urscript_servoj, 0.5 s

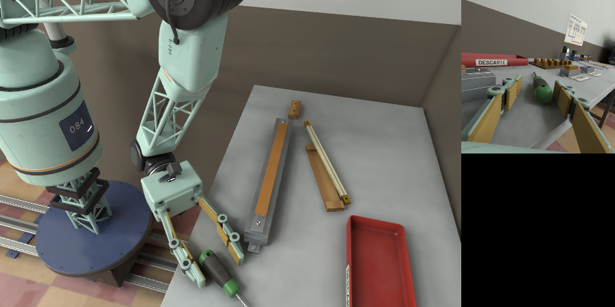R joints 16 72 137 -151 111 14, 704 -351 19, 73 -68 -8, -68 -73 0, 73. Torso joints 147. Camera 815 -641 600, -20 70 -68, 96 27 -1
servoj([0.2782, 1.2646, 2.3851, -2.6369, 1.9441, 0.2359])
rq_move(149)
set_torso([0.147])

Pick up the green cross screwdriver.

servoj([0.2782, 1.2641, 2.3863, -2.6381, 1.9432, 0.2359])
rq_move(207)
